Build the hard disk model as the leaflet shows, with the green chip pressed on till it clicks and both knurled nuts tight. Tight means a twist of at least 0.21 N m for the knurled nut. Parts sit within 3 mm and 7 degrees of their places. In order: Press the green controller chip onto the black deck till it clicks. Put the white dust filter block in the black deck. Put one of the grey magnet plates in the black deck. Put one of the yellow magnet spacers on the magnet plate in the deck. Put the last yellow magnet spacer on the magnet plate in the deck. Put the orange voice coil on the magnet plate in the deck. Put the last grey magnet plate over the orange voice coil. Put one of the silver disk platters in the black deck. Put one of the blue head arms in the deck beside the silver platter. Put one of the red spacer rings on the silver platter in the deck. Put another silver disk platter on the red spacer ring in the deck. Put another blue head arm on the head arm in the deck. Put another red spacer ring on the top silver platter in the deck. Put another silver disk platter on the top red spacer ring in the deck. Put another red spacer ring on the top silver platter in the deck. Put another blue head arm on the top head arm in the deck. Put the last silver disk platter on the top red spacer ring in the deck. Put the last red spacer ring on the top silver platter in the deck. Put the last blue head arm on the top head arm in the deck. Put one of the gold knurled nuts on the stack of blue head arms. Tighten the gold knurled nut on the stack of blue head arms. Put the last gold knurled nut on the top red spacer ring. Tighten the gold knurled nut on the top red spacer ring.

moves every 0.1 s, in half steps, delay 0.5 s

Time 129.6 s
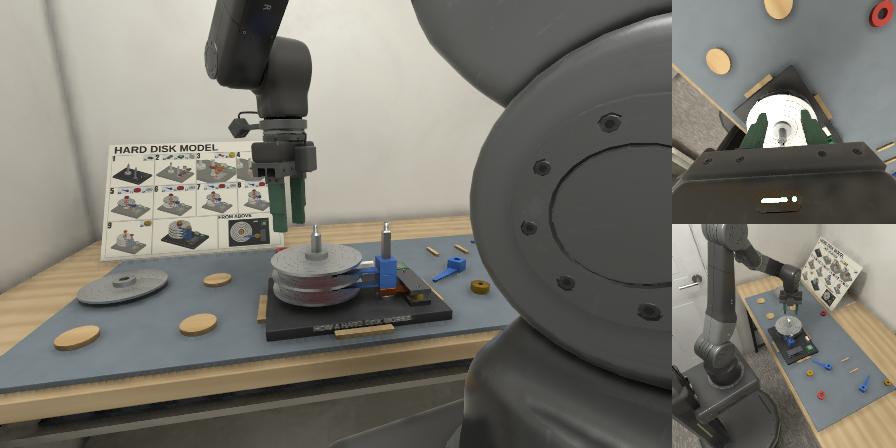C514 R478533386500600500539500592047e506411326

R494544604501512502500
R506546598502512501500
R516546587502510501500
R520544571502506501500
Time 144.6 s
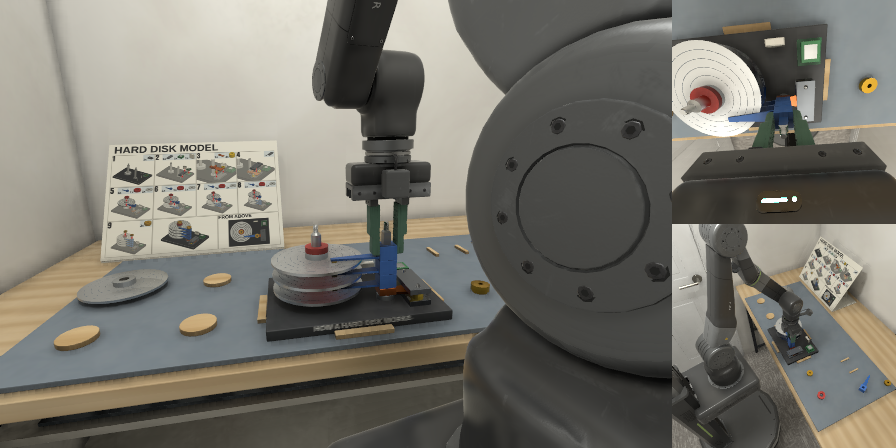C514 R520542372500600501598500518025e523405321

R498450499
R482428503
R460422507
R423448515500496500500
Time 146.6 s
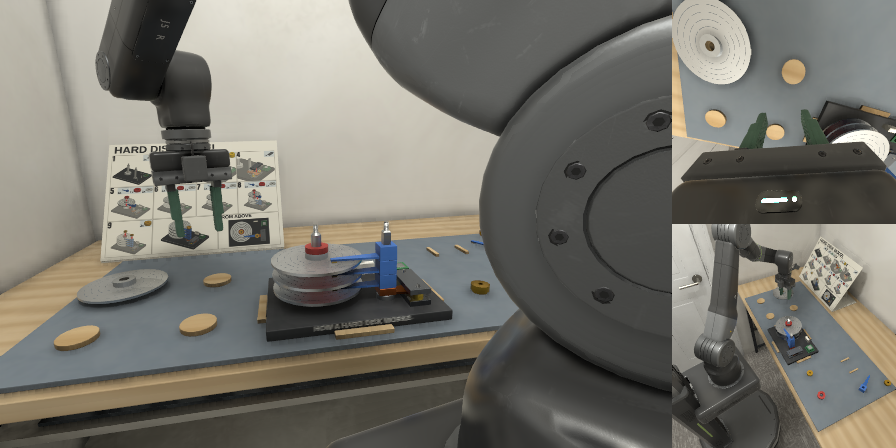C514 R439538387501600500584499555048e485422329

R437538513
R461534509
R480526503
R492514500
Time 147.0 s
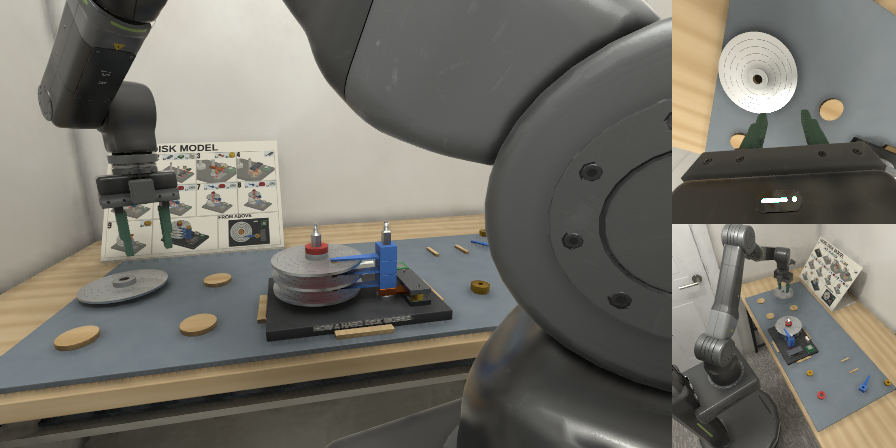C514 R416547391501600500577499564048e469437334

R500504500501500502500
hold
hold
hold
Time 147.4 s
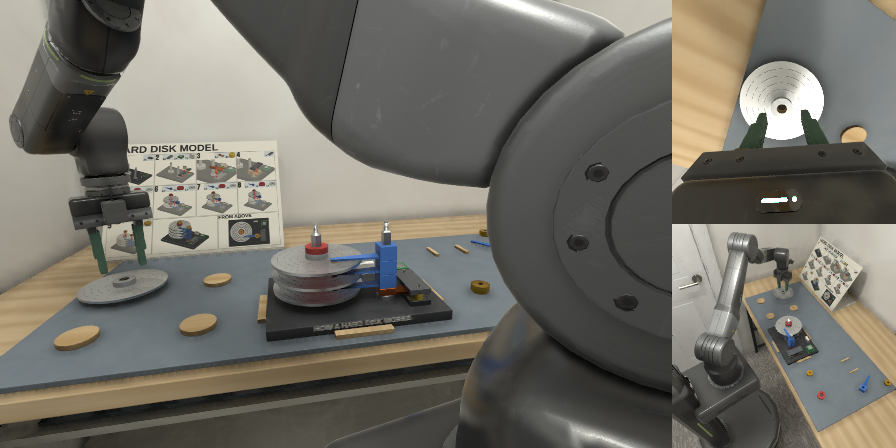C514 R406555393501600500577499564048e461448337

hold
R504496499
hold
hold
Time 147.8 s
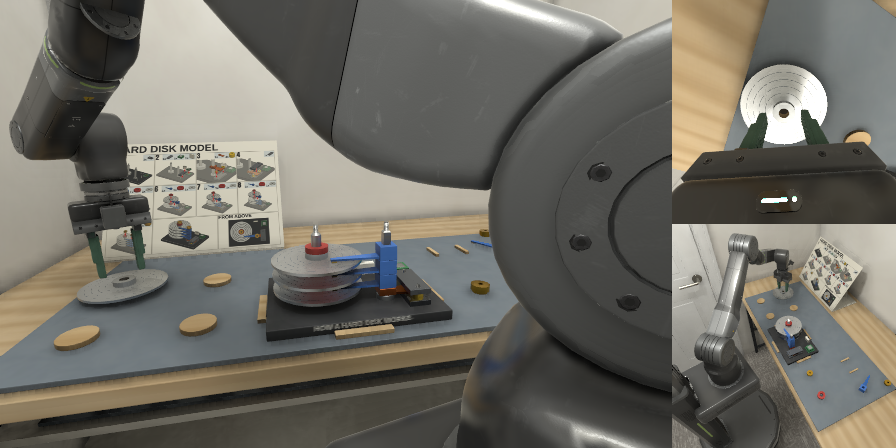C514 R405555393501600500577499564048e461448337

hold
R503510497
R503522497501498502500
R501524498
R502518499
hold
R502500499
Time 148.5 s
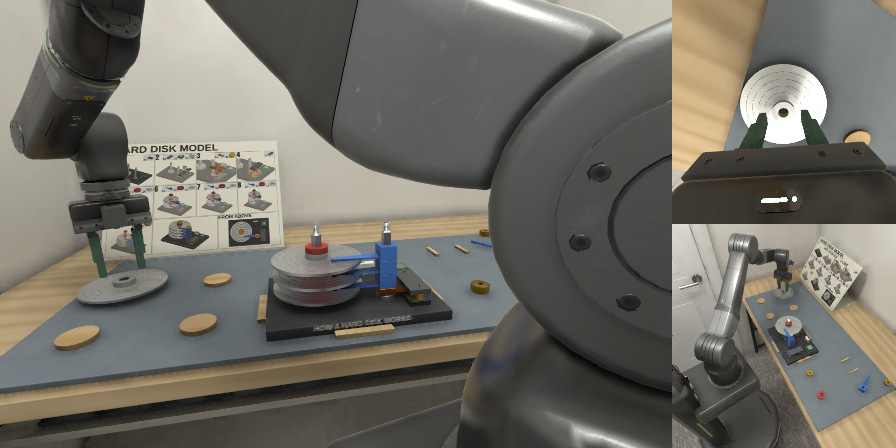C514 R406555393501600500577500564048e461448337

hold
hold
R501498498500500500476
hold
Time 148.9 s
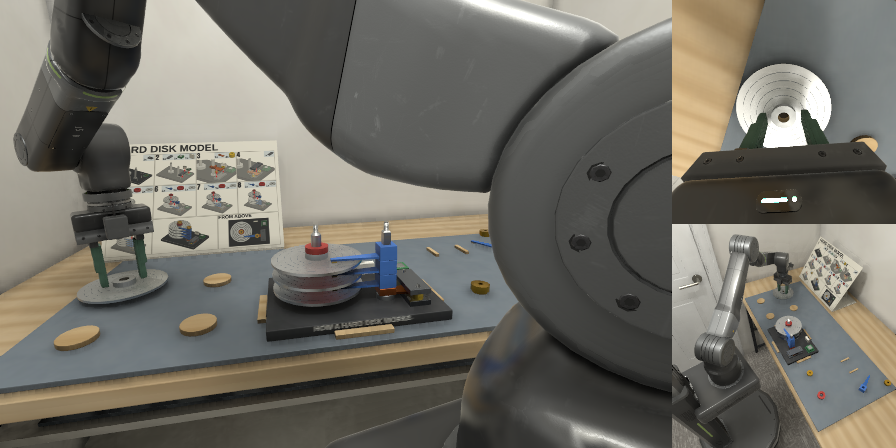C514 R406560392500600500576500565048e460450338

R502498499
hold
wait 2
R504486499
R506464498
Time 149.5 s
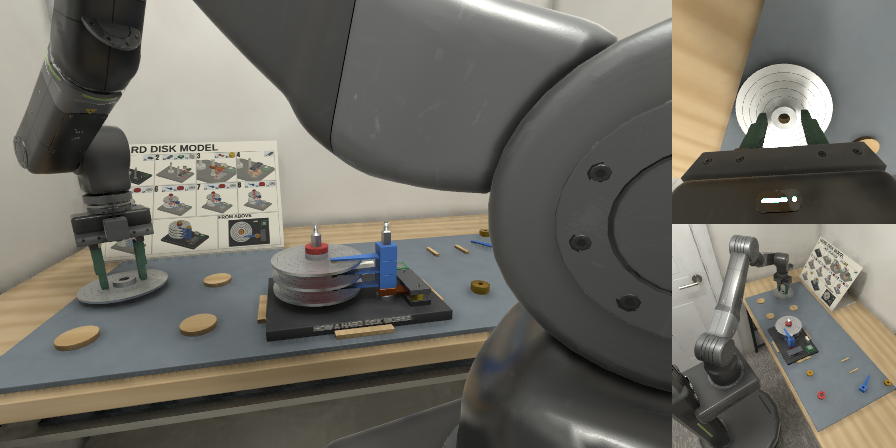C514 R406560392500600500576500565038e460450338

R523442494
R554430487500502500500
R581428484500506500500
R597434481498510501500
R604444477498512501500
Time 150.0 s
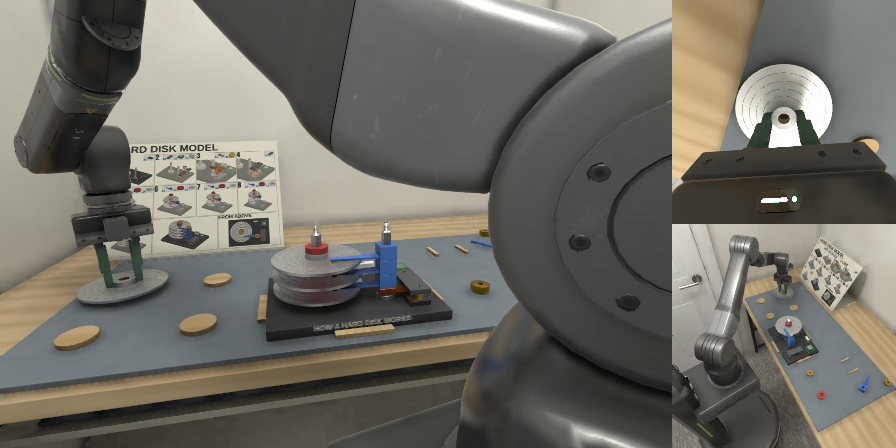C514 R406559392500600500576500565034e461448337

R610450476499512498500
R610454476499512498500
R612458477499512498500
R614462477500512500500
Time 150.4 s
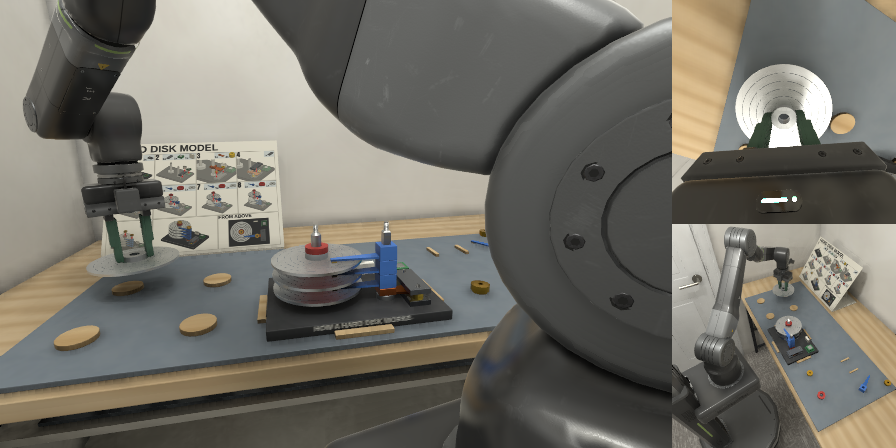C514 R418545390499600500578500563034e473432333

R614464477500512500500
R614466477499512498500
R614470477499512498500
R612476477499510498500
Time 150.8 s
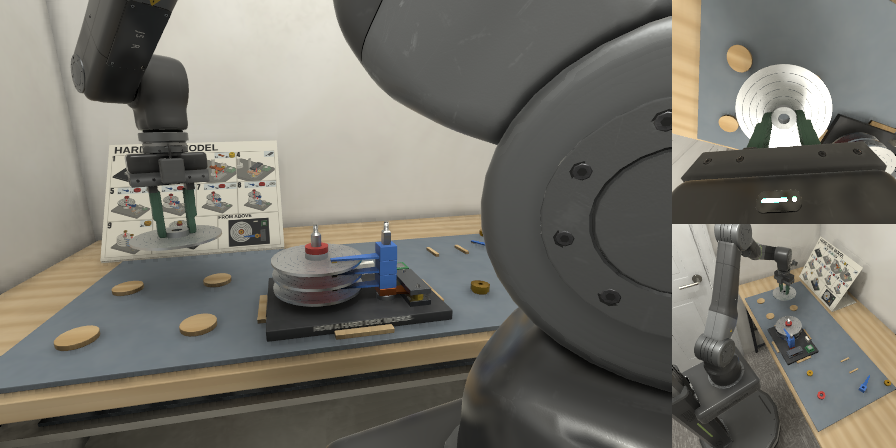C514 R441535386499600500583501555034e490418327

R606482477499508498500
R594490480500506500500
R578500482
R557508488
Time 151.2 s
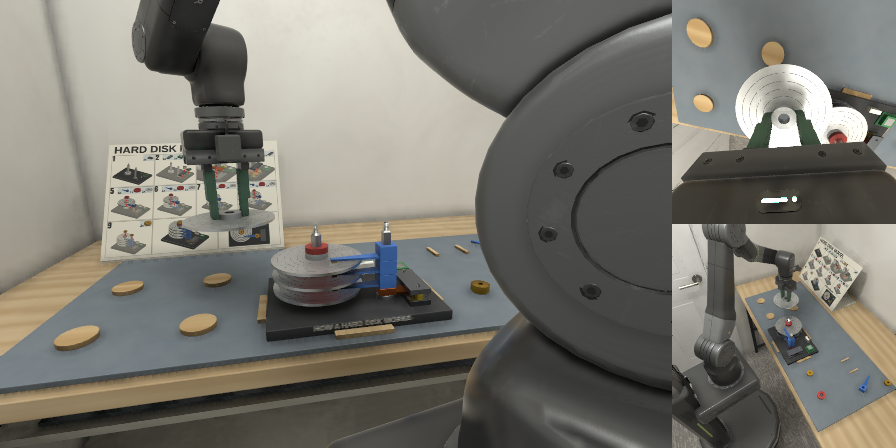C514 R466528381499600500588501548034e506409320

R535516492
R517514495
R506506498
R502500499
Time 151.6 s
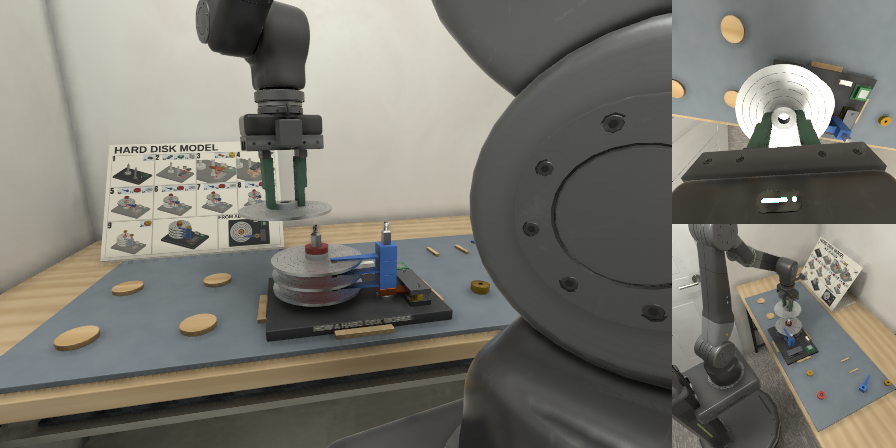C514 R487525377499600500590501543034e517404314

hold
hold
hold
hold
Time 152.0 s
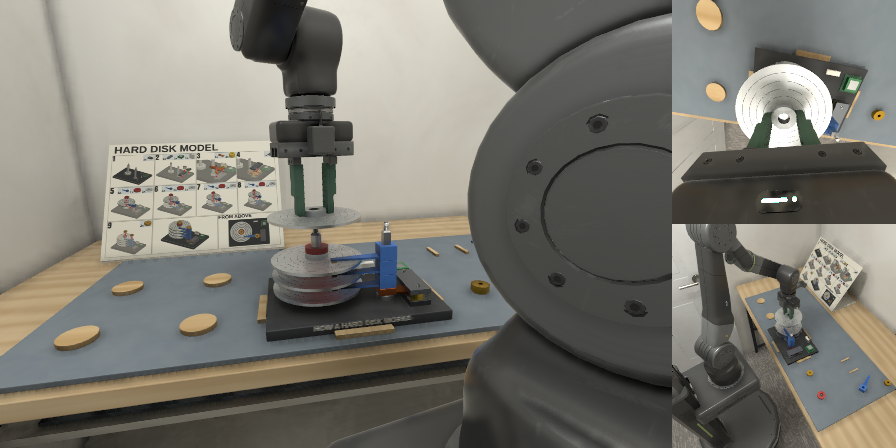C514 R494528376499600500590501543034e518404315

R499500498
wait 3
R501514498
R501530498501500498500
R502532499
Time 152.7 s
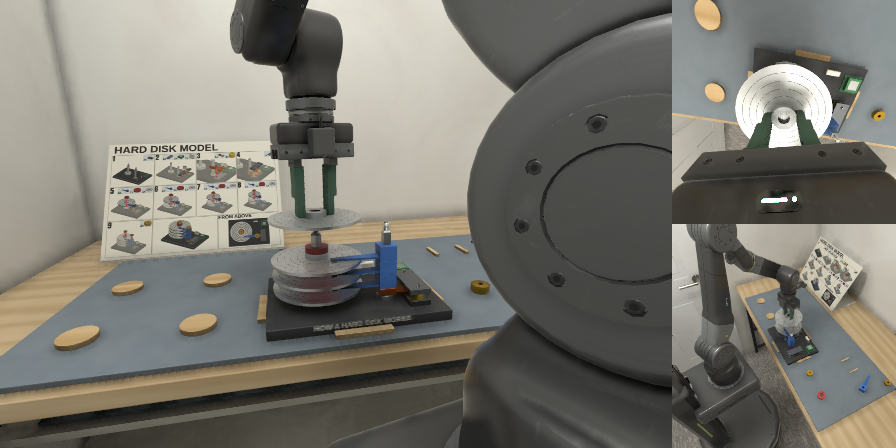C514 R494528376500600500590501543034e518404315

R500526500
R502526499
R501526498
R501516498
hold
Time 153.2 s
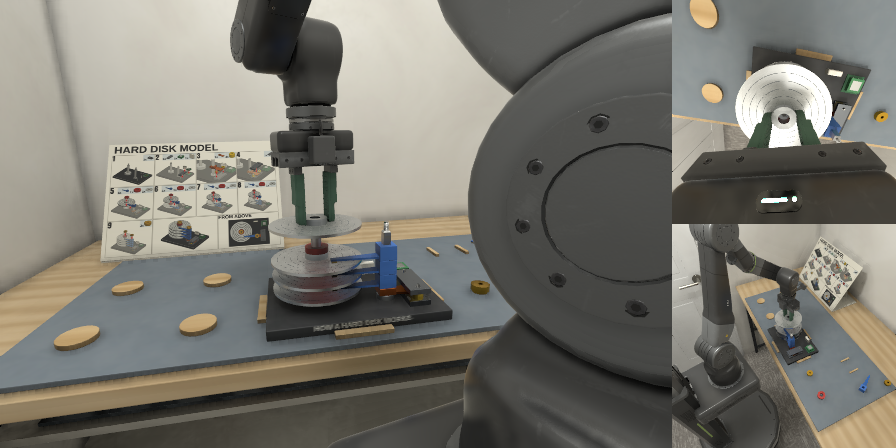C514 R494532376501600500590499543034e515406318

hold
R500500500500500500515
hold
hold
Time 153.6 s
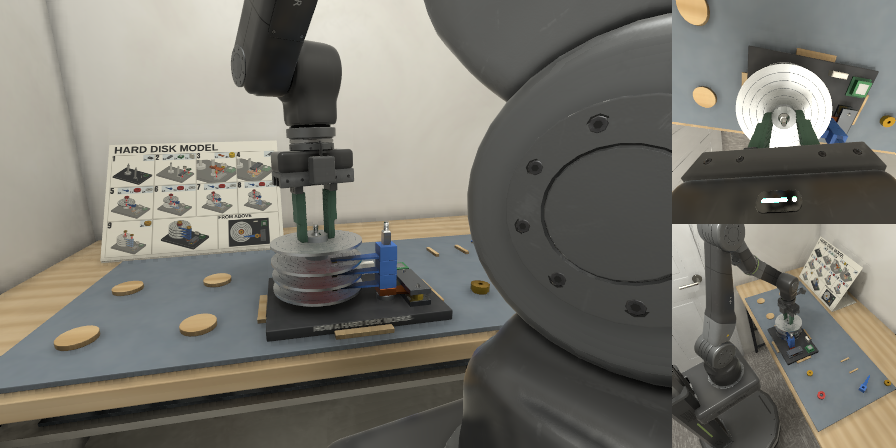C514 R494538376501600500590499543033e513407321

hold
hold
hold
R501496498
R501476498
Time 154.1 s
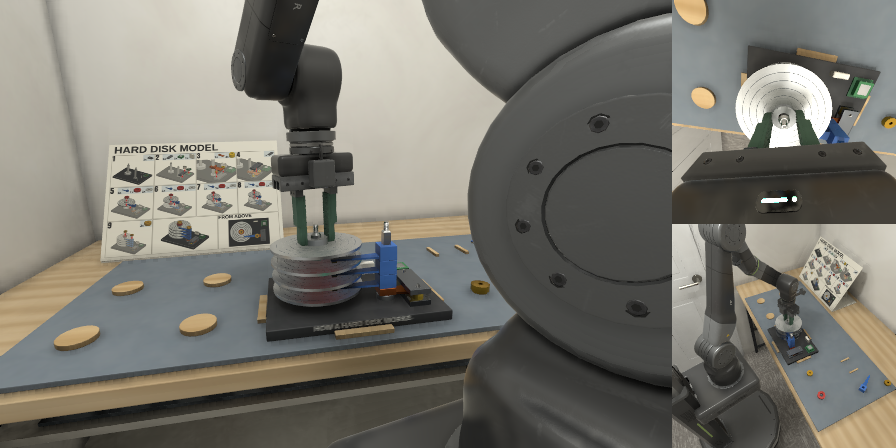C514 R494538376501600500590499543034e513407321

R506456500
R530448510501502502500
R560454523500508500500
R587478530500518500500
R602502532500530500500
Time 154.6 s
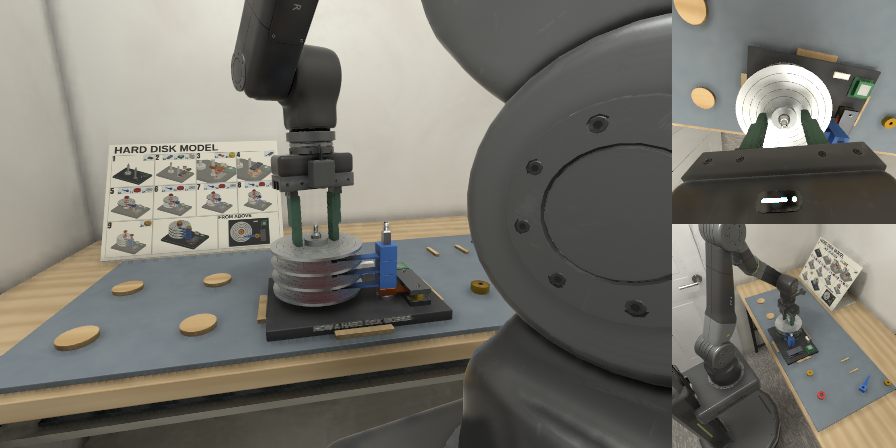C514 R494538376501600500590499543048e514407320

R610518530500538500500
R611526525500542500500
R612530521499542498500
R611532517499544498500
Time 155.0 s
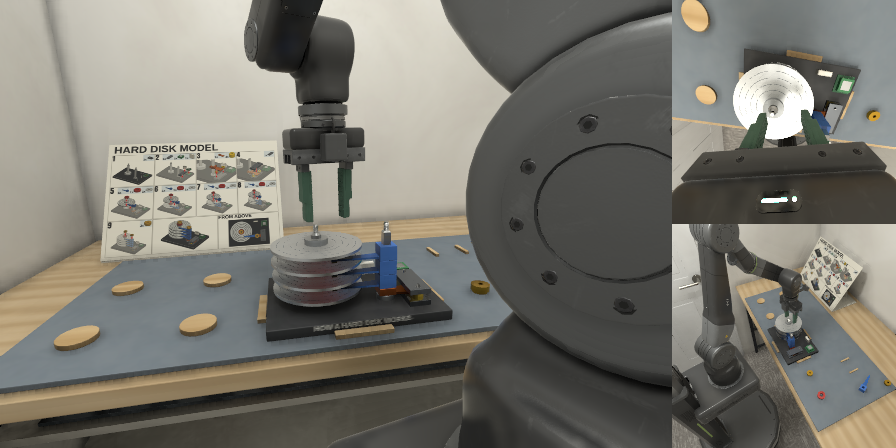C514 R502528380500600501592500539048e521404316

R610534513501544498500
R610536507501544498500
R611538502500544500500
R610540500500544500500
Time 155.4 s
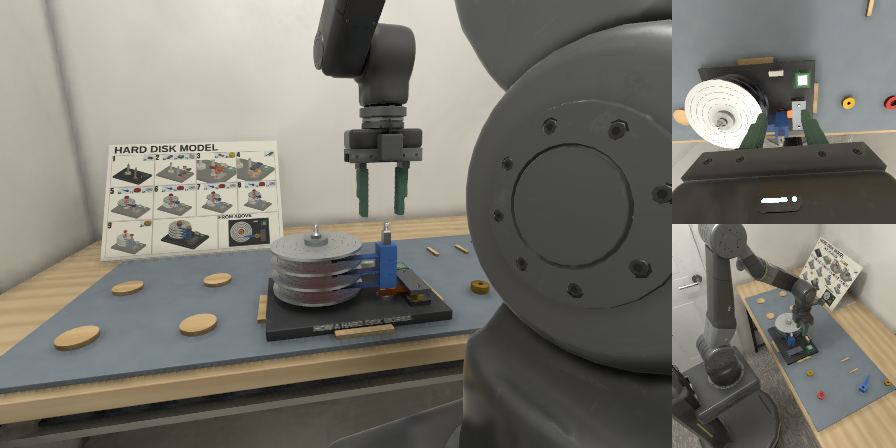C514 R526532386499600500599501512048e528406324

R609542497499544498500
R606542493499542498500
R599542491501534498500
R590542487501524498500
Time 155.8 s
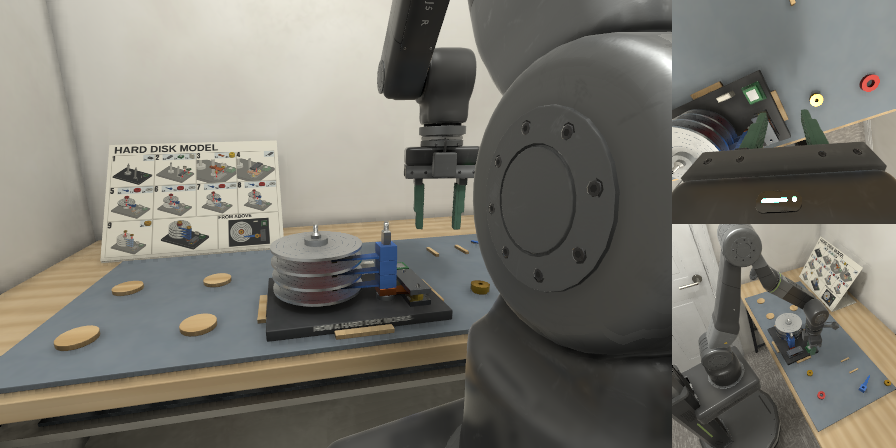C514 R549539389500600500598500480048e537409334

R573536486501514498500
R558532486
R539526489
R523520492500500500500
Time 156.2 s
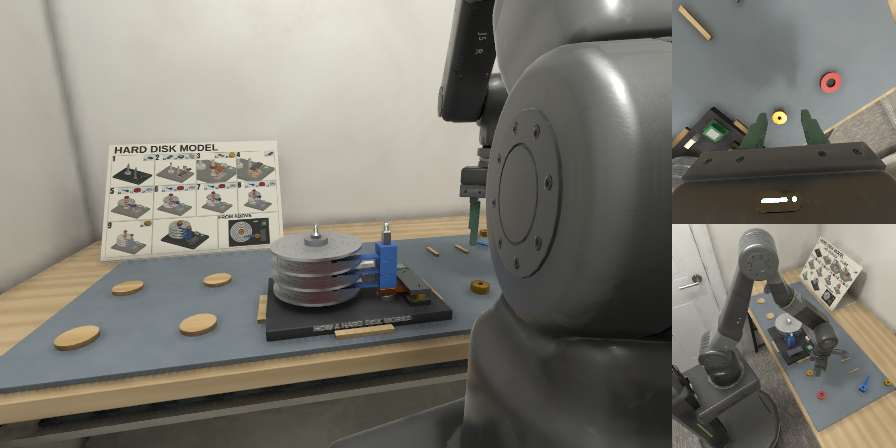C514 R573548389499600500587501450048e549415343

R511510495
hold
hold
hold
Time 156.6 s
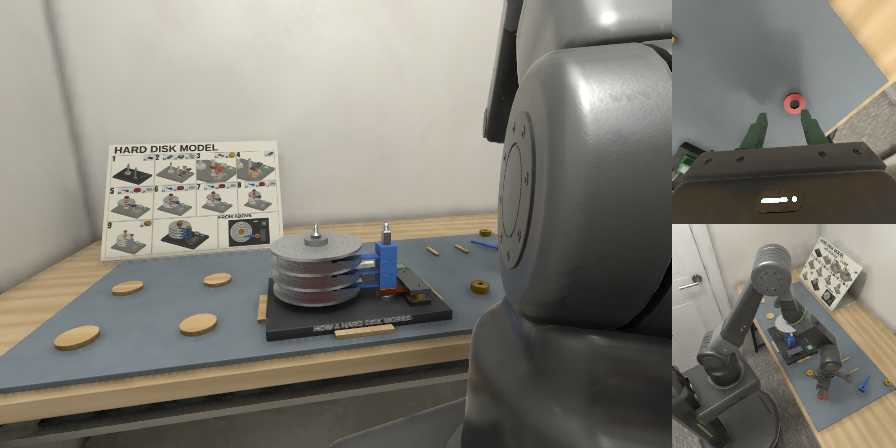C514 R588556387500600500582500443048e558420348

hold
hold
R496498499
hold
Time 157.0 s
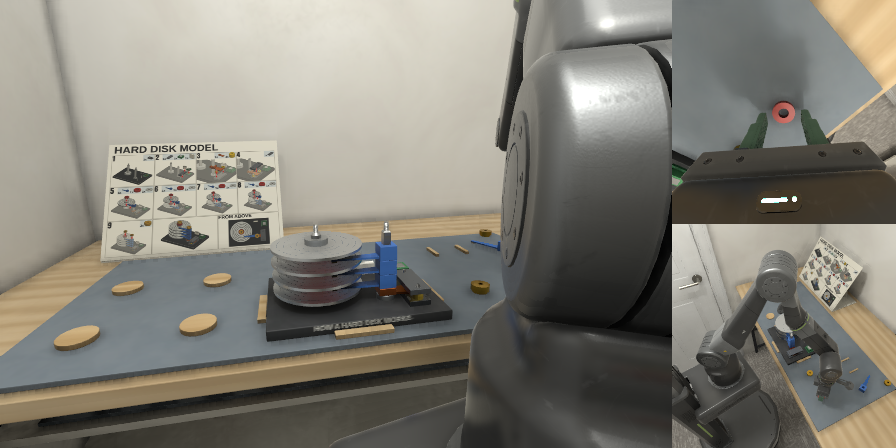C514 R590558386500600500582500443048e559421349

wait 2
R499512496
R499522496499500498500
R499524496
R499518498
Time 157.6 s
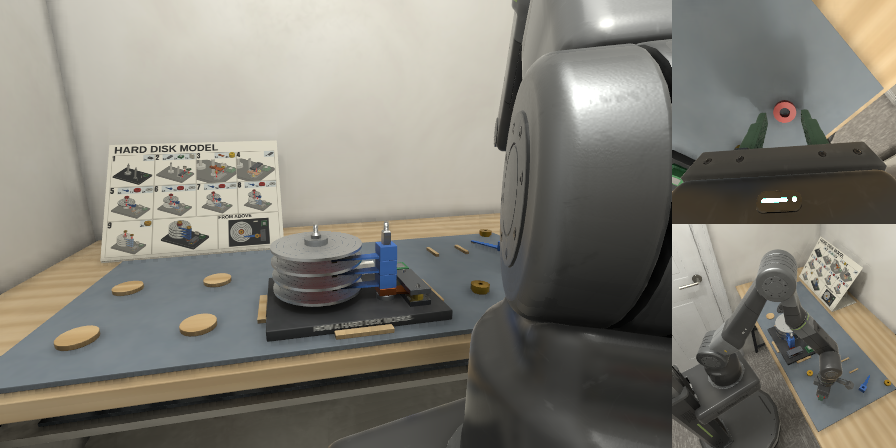C514 R590558386500600500582500443048e559421349

hold
hold
hold
R498500499500500500479
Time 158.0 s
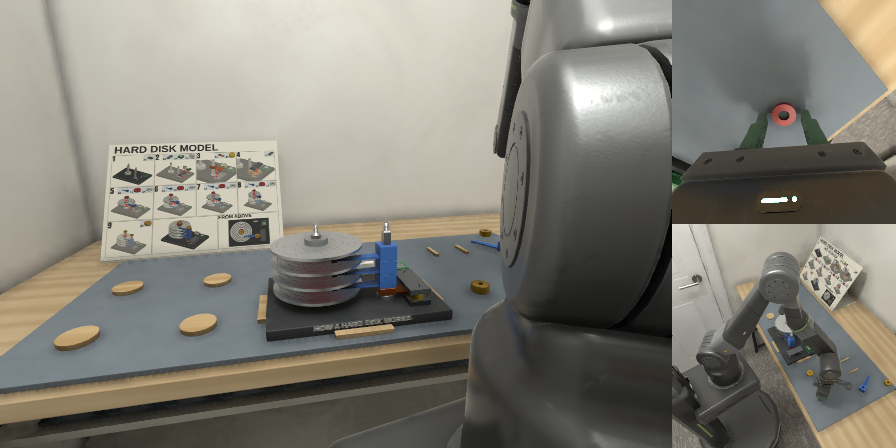C514 R590562386500600500582500443048e560423351

hold
R499498498
hold
hold
hold
